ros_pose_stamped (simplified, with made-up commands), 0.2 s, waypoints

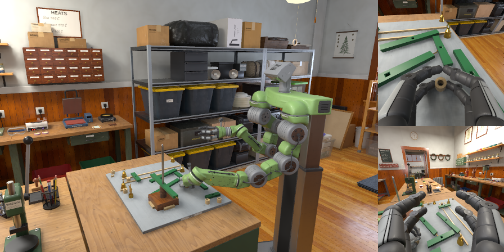R 475 -145 306, 100 0 0, 0 -100 0, 60, tips 18 -38 147, 18 38 146, -18 38 147, -18 -38 147. L 588 -18 45, 8 -83 -54, -99 -10 0, 0, tips 18 10 143, 18 -5 142, -18 -17 146, -18 16 146. Base. Camera 801 1353 749, -16 -95 -25, -99 16 0
right_pose: {position: {x: 0.4746, y: -0.1445, z: 0.3056}, orientation: {x: -0.705, y: 0.002, z: -0.709, w: 0.001}}
right_gripper: {position: 0.0597}
right_thumb: {thumb_x: 0.0183, thumb_y: -0.0378, thumb_z: 0.1469}
right_index: {index_x: 0.0184, index_y: 0.0379, index_z: 0.1464}
right_middle: {middle_x: -0.0184, middle_y: 0.0377, middle_z: 0.1468}
right_ring: {ring_x: -0.0184, ring_y: -0.0380, ring_z: 0.1466}
left_pose: {position: {x: 0.5877, y: -0.0180, z: 0.0448}, orientation: {x: 0.653, y: -0.588, z: 0.353, w: 0.321}}
left_gripper: {position: 0.0000}
left_thumb: {thumb_x: 0.0184, thumb_y: 0.0101, thumb_z: 0.1430}
left_index: {index_x: 0.0184, index_y: -0.0052, index_z: 0.1417}
left_middle: {middle_x: -0.0184, middle_y: -0.0171, middle_z: 0.1464}
left_ring: {ring_x: -0.0184, ring_y: 0.0164, ring_z: 0.1460}
base: {forward: 0.0000, left: 0.0000, turn_left: 0.000}

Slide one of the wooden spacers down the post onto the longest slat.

right_pose: {position: {x: 0.4745, y: -0.1445, z: 0.3056}, orientation: {x: -0.706, y: 0.002, z: -0.709, w: 0.001}}
right_gripper: {position: 0.0595}
right_thumb: {thumb_x: 0.0183, thumb_y: -0.0370, thumb_z: 0.1465}
right_index: {index_x: 0.0184, index_y: 0.0382, index_z: 0.1464}
right_middle: {middle_x: -0.0184, middle_y: 0.0381, middle_z: 0.1468}
right_ring: {ring_x: -0.0184, ring_y: -0.0384, ring_z: 0.1466}
left_pose: {position: {x: 0.5879, y: -0.0177, z: 0.0690}, orientation: {x: 0.653, y: -0.588, z: 0.353, w: 0.321}}
left_thumb: {thumb_x: 0.0184, thumb_y: 0.0096, thumb_z: 0.1434}
left_index: {index_x: 0.0184, index_y: -0.0045, index_z: 0.1416}
left_middle: {middle_x: -0.0184, middle_y: -0.0031, middle_z: 0.1409}
left_ring: {ring_x: -0.0184, ring_y: 0.0030, ring_z: 0.1408}
